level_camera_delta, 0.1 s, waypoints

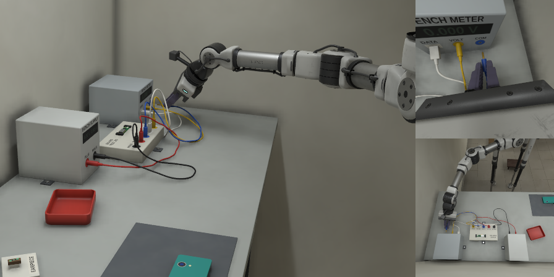R -91 472 1584, -57 75 33, 17 -29 94, 9. Camera 524, 2 34 94, 100 -6 0

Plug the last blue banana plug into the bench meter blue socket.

R488500502500502500491
